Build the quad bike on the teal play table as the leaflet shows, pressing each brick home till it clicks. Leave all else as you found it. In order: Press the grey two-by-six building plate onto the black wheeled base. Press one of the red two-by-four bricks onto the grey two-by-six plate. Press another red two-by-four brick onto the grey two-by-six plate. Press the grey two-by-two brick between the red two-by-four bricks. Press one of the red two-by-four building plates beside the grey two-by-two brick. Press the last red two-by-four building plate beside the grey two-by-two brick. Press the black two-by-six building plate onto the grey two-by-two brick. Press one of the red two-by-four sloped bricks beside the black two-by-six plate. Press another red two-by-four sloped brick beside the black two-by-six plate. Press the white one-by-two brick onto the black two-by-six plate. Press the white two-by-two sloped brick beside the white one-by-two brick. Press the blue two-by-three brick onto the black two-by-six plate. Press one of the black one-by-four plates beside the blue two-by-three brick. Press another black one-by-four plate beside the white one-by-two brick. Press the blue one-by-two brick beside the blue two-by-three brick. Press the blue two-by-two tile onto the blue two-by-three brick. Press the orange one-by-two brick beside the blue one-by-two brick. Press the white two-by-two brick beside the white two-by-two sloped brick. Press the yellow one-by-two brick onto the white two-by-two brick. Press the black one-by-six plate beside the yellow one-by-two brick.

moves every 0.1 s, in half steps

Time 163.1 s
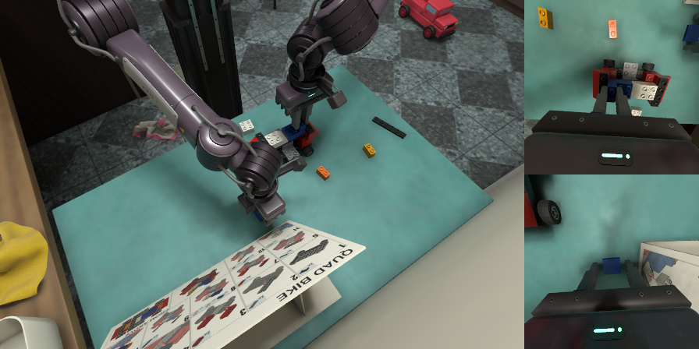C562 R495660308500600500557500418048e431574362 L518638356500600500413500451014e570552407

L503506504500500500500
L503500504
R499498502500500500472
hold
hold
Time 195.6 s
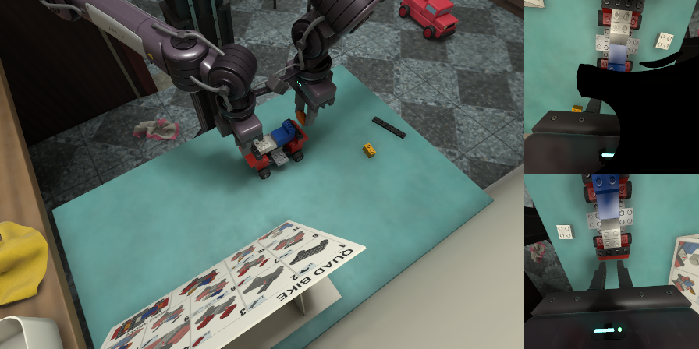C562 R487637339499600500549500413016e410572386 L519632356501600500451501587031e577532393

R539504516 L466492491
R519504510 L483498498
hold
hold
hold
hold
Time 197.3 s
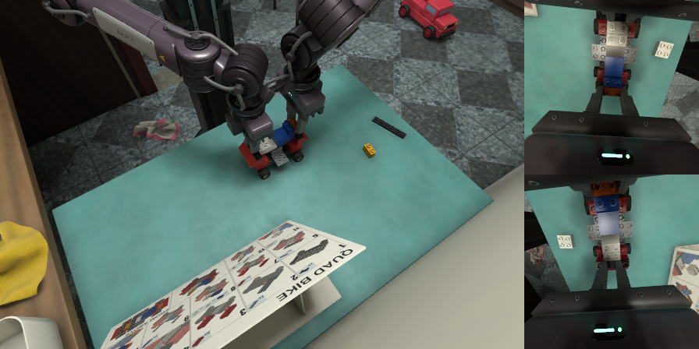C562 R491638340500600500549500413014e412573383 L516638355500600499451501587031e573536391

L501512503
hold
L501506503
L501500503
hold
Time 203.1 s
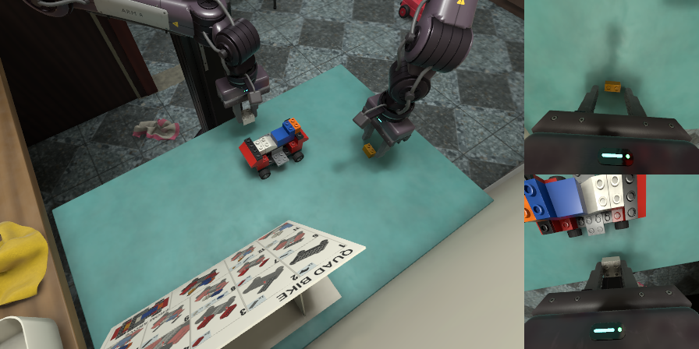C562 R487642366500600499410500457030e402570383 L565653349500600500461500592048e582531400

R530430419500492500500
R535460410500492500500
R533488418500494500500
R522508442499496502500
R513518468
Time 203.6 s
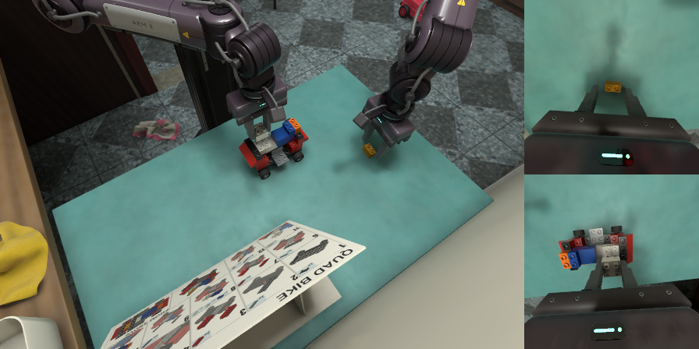C562 R495634345500600500413500451030e413573378 L565653348500600500461500592048e582531400

R504512484
hold
R497500501
hold
L499500502
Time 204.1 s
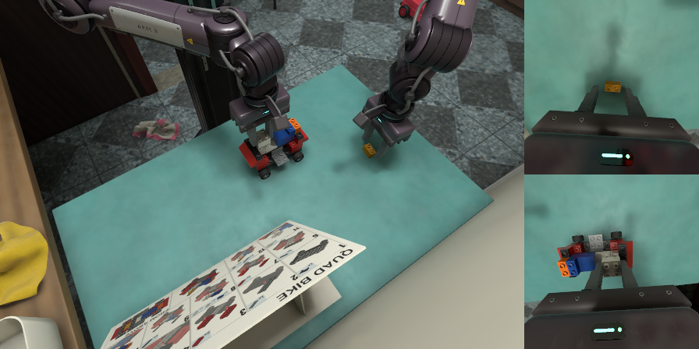C562 R496635343500600499413499451030e415574379 L565653349500600500461500592048e582531400

R500504500501498498500 L498510504
R501508498 L495522504
R501508498 L496526503
R500506500 L499524502
R497512501 L499512502
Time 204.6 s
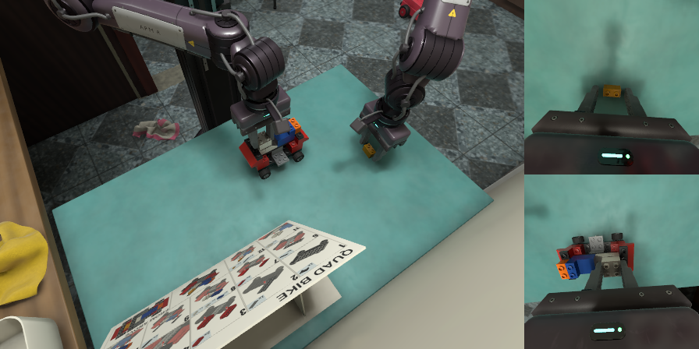C562 R496637343500600500413500451030e416574380 L565658349500600500461500592048e580535399

R497520501
R497518501 L499500502
R496514500
R496508500
R496502500 L498498499
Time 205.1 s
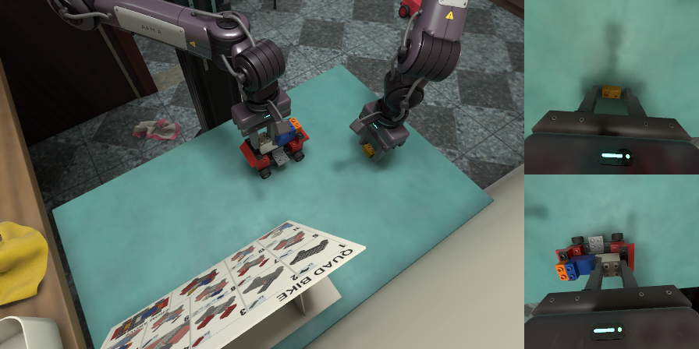C562 R497638343500600500413500451030e416574381 L565659349500600500461500592048e579535399

R496500500 L498496499500500500473
hold
hold
hold
hold
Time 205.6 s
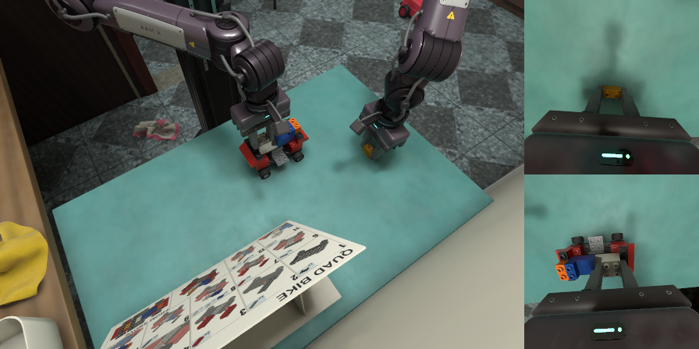C562 R496638343500600500413500451030e416574381 L565658349500600500461500592031e579535399

hold
hold
hold
R497500501500500500510
R497500501500500500509
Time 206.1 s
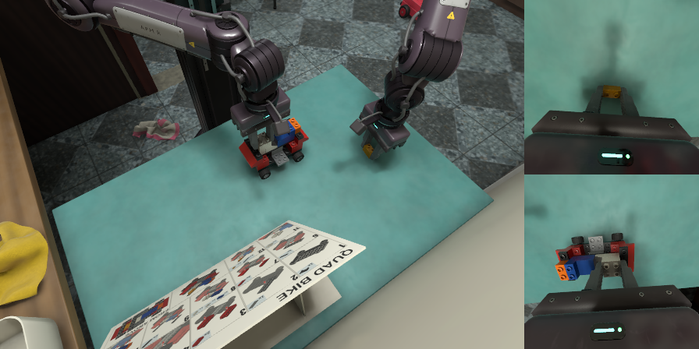C562 R496638343500600500413500451030e416574381 L565658349500600500461500592031e579535399

hold
hold
hold
hold
R499486502 L497486501
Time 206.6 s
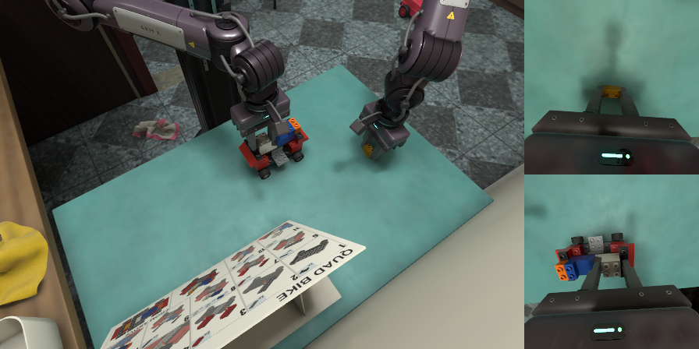C562 R496638343500600500413500451039e416574381 L565658349500600500461500592031e579535399

R499464502500496500500 L495462502
R497460501500494500500 L495458502500498500500
R498478499 L497478501
Re498500508 L497494501
hold
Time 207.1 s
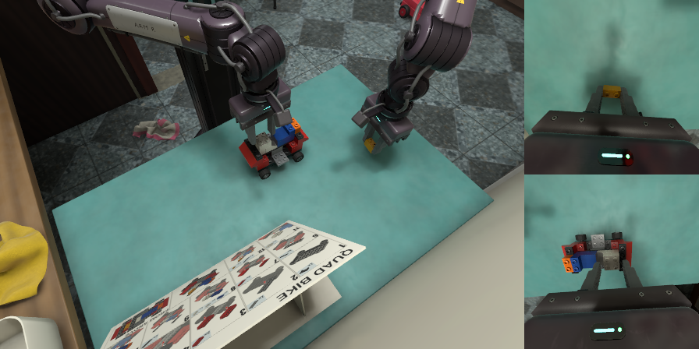C562 R496632343500600500414500448039e414574379 L564652349500600500460500592031e582531400

Re500498513
hold
Re503500511
hold
Re511502508
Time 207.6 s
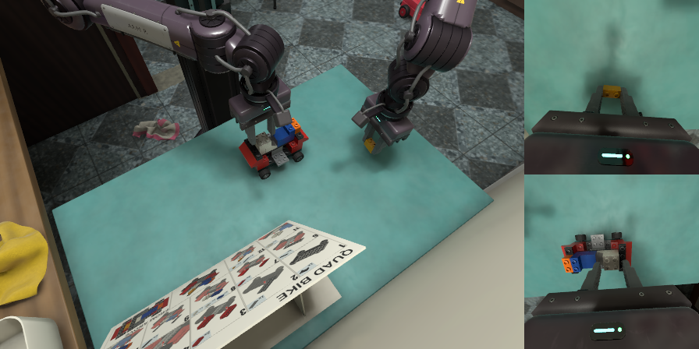C562 R496632343500600500414500448039e414573381 L564652349500600500460500592031e582531400

R497494501500498500520 L496494500
R485464499500482500500e512500525 L476464498500498500500
R469430490500464500500e516496547 L450430496500496500500
R437442477500456500500e508490561 L420424493500496500500
R409480467500450500500 L397436492500496500500
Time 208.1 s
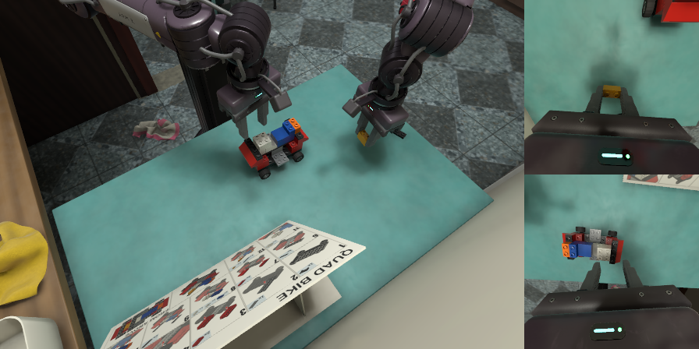C562 R492622341501600500425500434040e415572390 L557642348500600500458500591031e584527400

R397516460500448500500 L383452489501496498500e472500455
R395540459500448500500 L378462486501496498500e460504444
R397550458500450500500 L378468486500494500500
R403550461499452502500 L379470489
R415544468499456502500 L381472493500496500500
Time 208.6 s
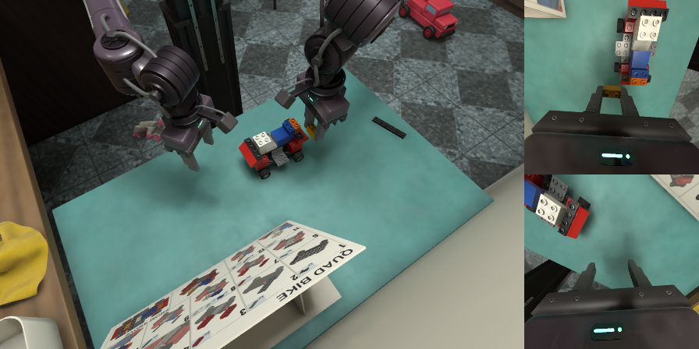C562 R462631329501600500468500405059e415569402 L522630344500600500454501589031e573529387

R428536473499462502500 L382474491500496500500
R449528481499474502500 L393484492502496501500
R468522487500484500500 L411498493500496500500e432512461
R485512494 L443514496e452510476
L473524499
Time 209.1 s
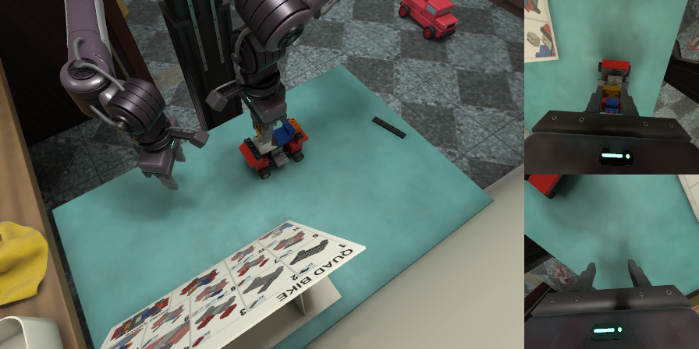C562 R449639324501600501490501400059e413569399 L496628342501600500451500587031e556533376

L494518503499498502500
hold
L501500503500500500500
hold
hold
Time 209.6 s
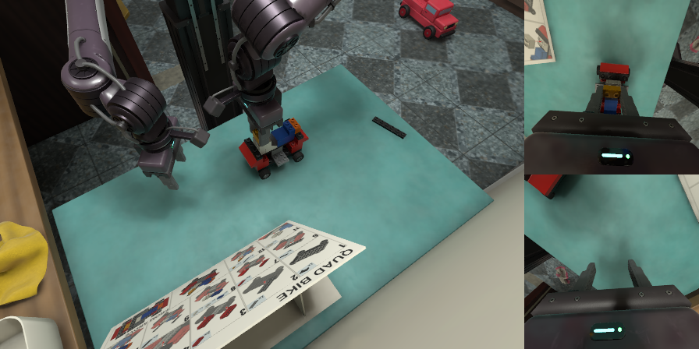C562 R450639324500600501490501401059e413569399 L495630342500600500451500587031e554535376

hold
hold
R503498504 L503500504
R503498504 L504500505
hold
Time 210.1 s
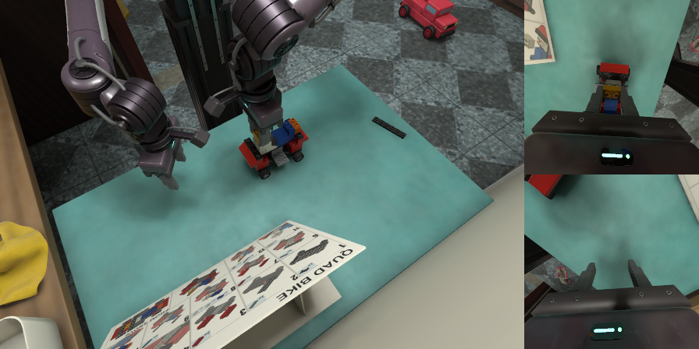C562 R450639324500600501490501401059e413569399 L495631342500600500451500587031e555535376

L501498503
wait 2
L500500504
L499502506500502500500
L499504506
L498504504
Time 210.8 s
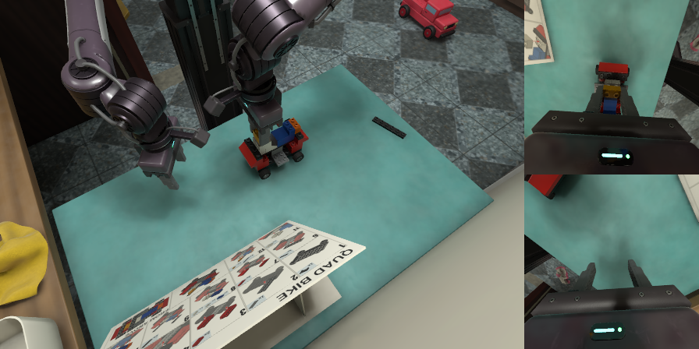C562 R450639324500600501490501401059e413569399 L495631342500600500451500587031e555535376

L499506502
L501506503
L501510503
L501516503
hold
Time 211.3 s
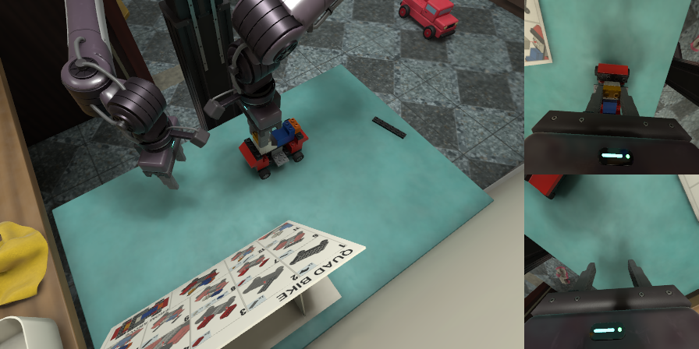C562 R450639324500600501490501401059e413569399 L494633342500600500451500587031e554536376

R501500503
L504506505
L504500505
hold
hold
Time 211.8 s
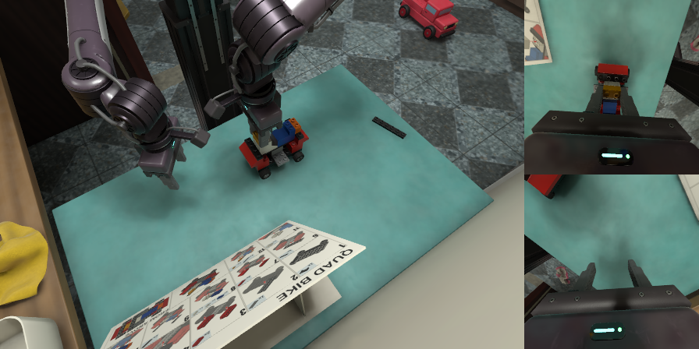C562 R450639324500600501490501401059e413569399 L495633342500600500451500587030e554536376

hold
R501498503 L501500503500500500510
L501500503500500500509
hold
hold
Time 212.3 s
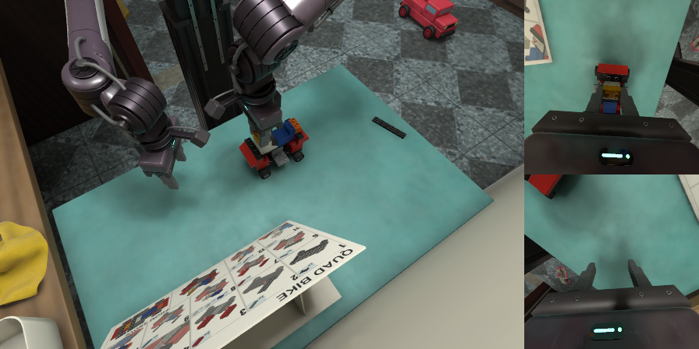C562 R450639324500600501490501401059e413569399 L495633343500600500451500587030e554536376

hold
hold
L499494502
L503472504500498500500
L515454506500496500540
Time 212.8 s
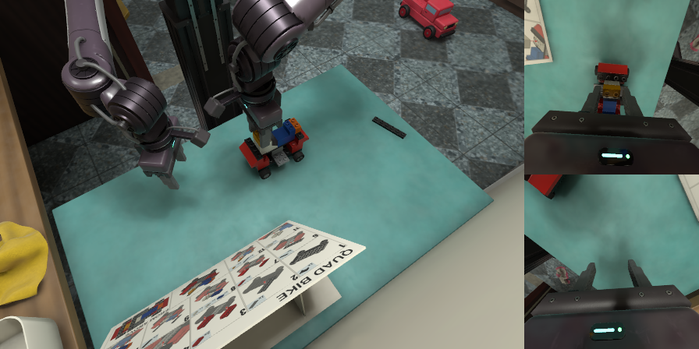C562 R450639324500600501490501401059e413569400 L495631343500600500451500587039e555535376

L552464517500494500540
L590488528500492500540
L613510534500488500540e585486557
L619526537500488500540e580486566
L616534538500488500540e572490573
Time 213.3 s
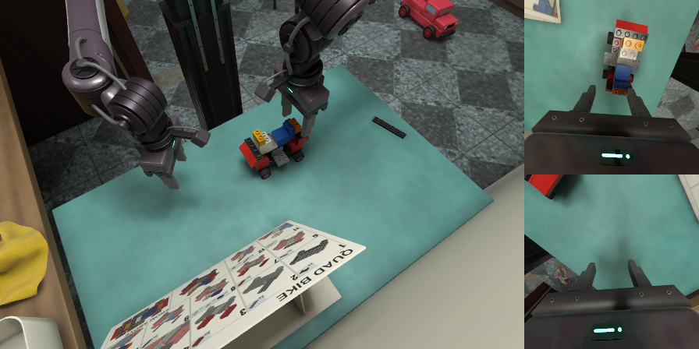C562 R450639324500600501490501401059e413569400 L518629349500600500443500582065e574531388

L614534537500488500540e562490574
L616536538500488500531e556488573
L615534535500488500500
L617534536500488500500
L617536536500488500500
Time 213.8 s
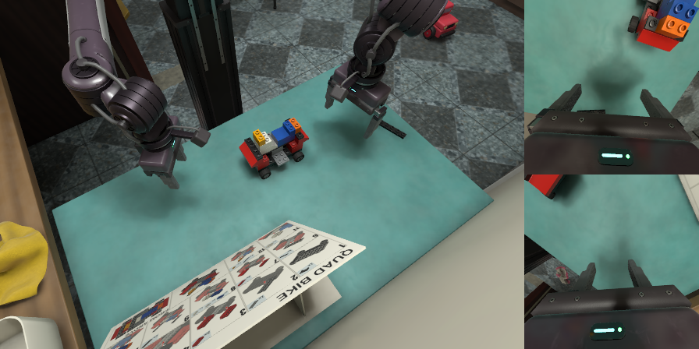C562 R450639324500600501490501401059e413569400 L550639359500600500434500575110e588528408

L615536535498488499500
L612534533498488499500e517488543
L598534530500488500500
L580532525500490500500
L551530516
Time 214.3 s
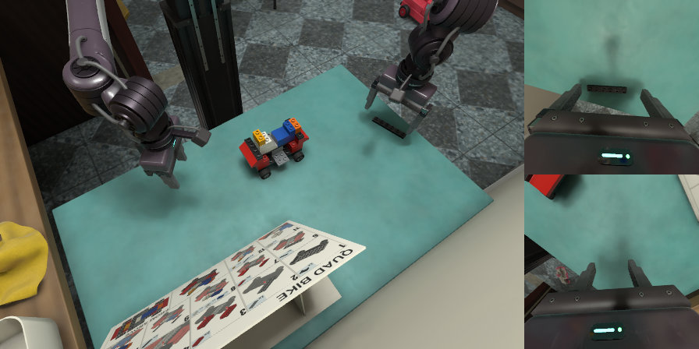C562 R450639324500600500490500401059e413569400 L577648367500600500427500568110e592527419

L528524511498496499500
L509514505
hold
hold
hold
hold
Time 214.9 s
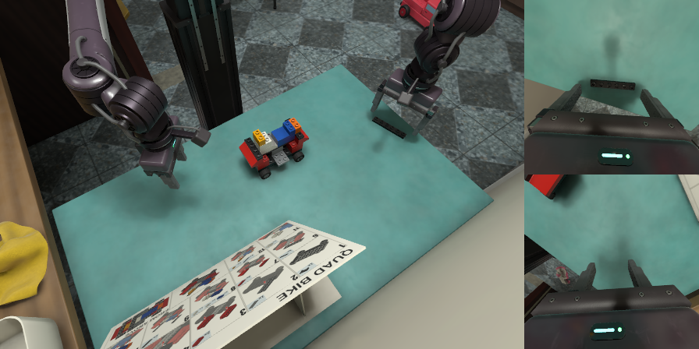C562 R450639324500600501490501401059e413569400 L582653368500600500425500567110e591529420

hold
L498498499
L495498497
hold
hold
hold
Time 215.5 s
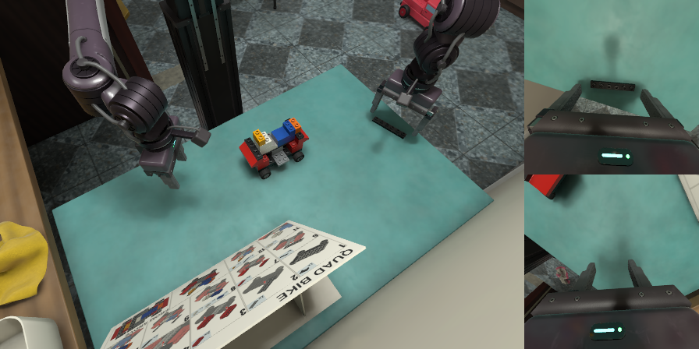C562 R450639324500600500490501401059e413569400 L582652368500600500425500567110e591529419

L497514505501500498500
L497530505
L498534504
L499526502
L497514501500500500500
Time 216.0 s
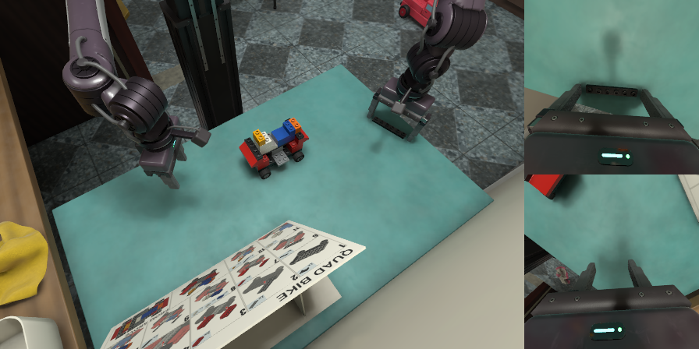C562 R450639324500600500490501401059e413569400 L582660368500600500425500566110e589533417

L497504501
hold
L499498502500500500474
hold
L499498502
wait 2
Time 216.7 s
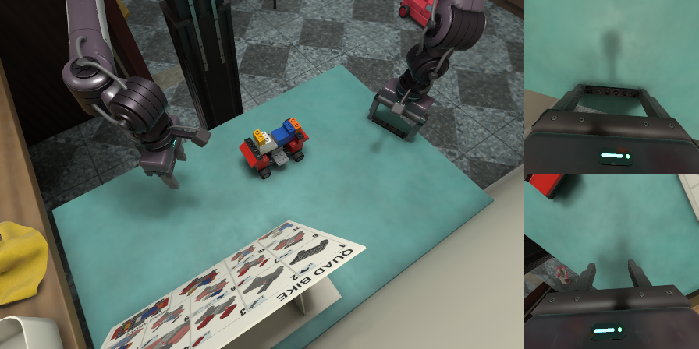C562 R450639324500600501490501401059e413569400 L582660369500600500425500566096e588533417

hold
hold
hold
L488478498500502500500
L472456494500504500500
L445446484500506500500e510474494
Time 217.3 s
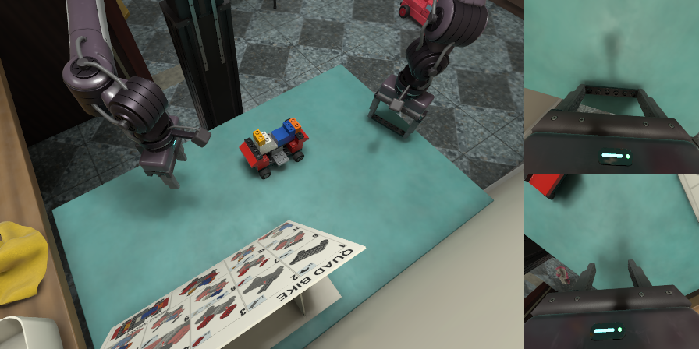C562 R450639324500600501490501401059e413569400 L579655368500600500426500568095e590531418

L418446476500510500500
L400450471501512498500
L389454470500512500500
L386454468500512500500
L387456469502512501500e474502438
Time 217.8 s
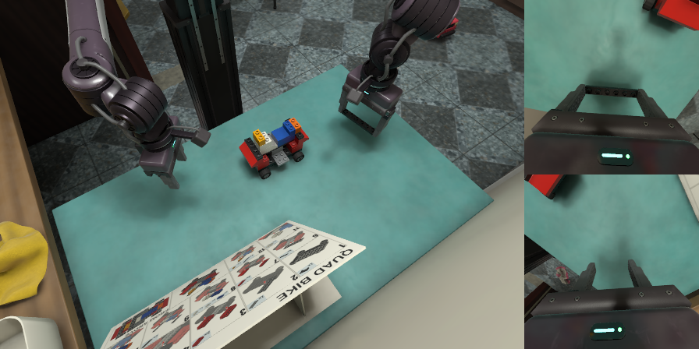C562 R450639324500600501490501401059e413569400 L553642360501600500434501575095e588530410

L389456470500512500500
L389456470500512500500
L387456469500512500500
L386456471500514500500
L388458471500514500500e436500425
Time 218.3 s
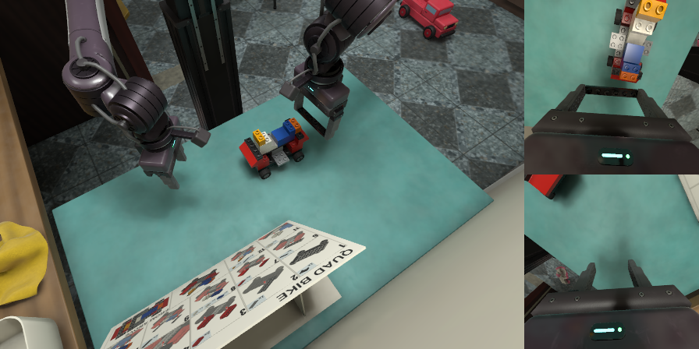C562 R450639324500600501490501401059e413569400 L522630351500600500443500582095e576532392

L391462471500512500500e429496425
L403474473500510500500e429486430
L420490480500508500500e435488444
L450508487500506500500e454500468
L475522496e474510488
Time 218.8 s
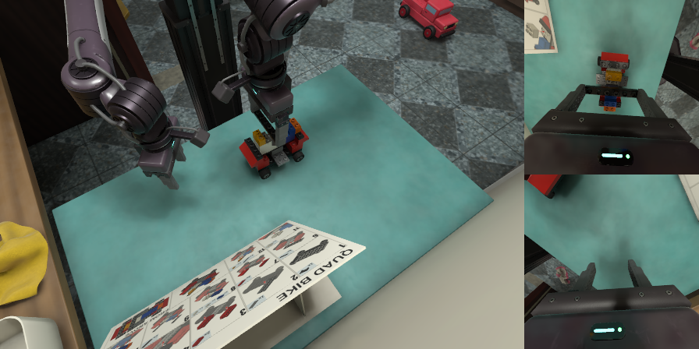C562 R450639324500600501490501401059e413569400 L499625345501600500450500587095e559530376

L493516501
hold
hold
hold
hold
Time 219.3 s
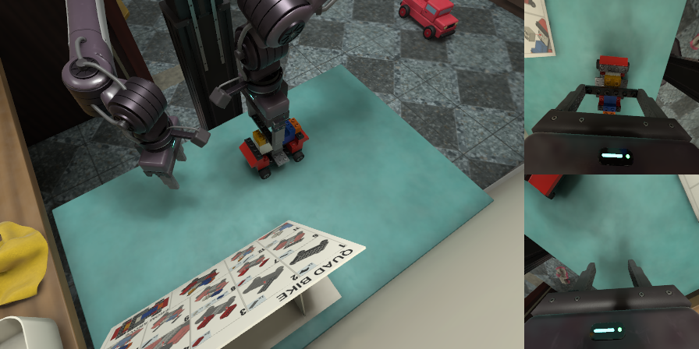C562 R450639324500600501490501401059e413569400 L498628344501600500451500587095e558531375

hold
L503500504
hold
L503500504
hold
hold
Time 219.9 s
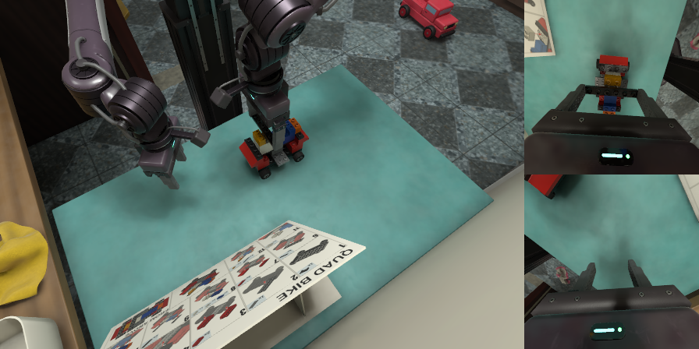C562 R450639324500600501490501401059e413569400 L498628344501600500451500587095e558531376

L503502504
L504504505
L503508504
L501510503
L499512502
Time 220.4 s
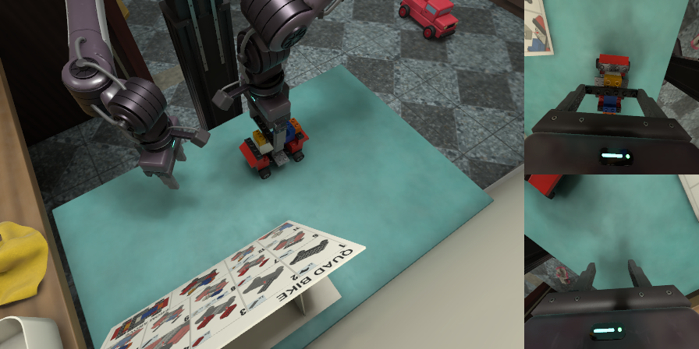C562 R450639324500600501490501401059e413569400 L499630345501600500451500587095e558532376

L497514501
L497512501
L499508502
L501508503
L501508503
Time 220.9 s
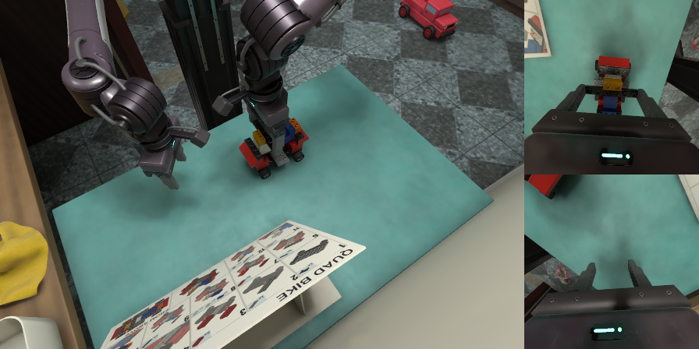C562 R450639324500600501490501401059e413569400 L498633344501600500451500587095e557533376

L501512503
L503516504
L503512504
L503510504
L503506504
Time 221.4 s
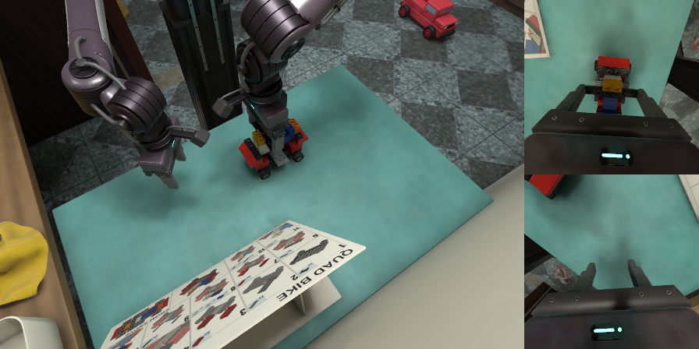C562 R450639324500600501490501401059e413569399 L498634344501600500451500587095e556534376

L503500504
hold
hold
hold
hold
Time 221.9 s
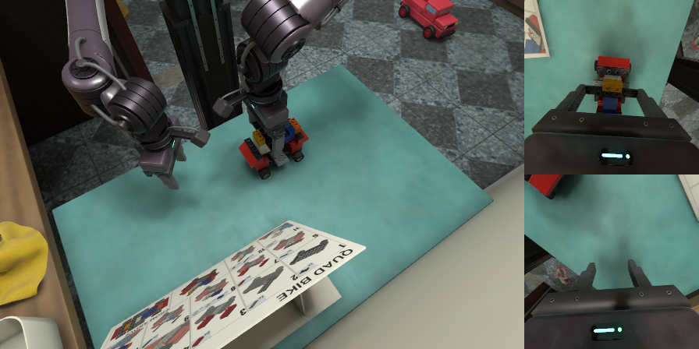C562 R450639324500600501490501401059e413569400 L498634344501600500451500587095e557534376

hold
L501500503500500500510
L501500503500500500508
hold
hold
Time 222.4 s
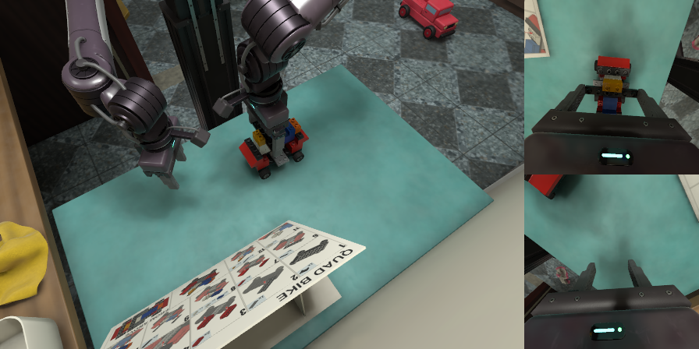C562 R450639324500600501490501401059e413569400 L498634344501600500451500587103e557534376

hold
L501498503
L501494503
L501478503
L502458505
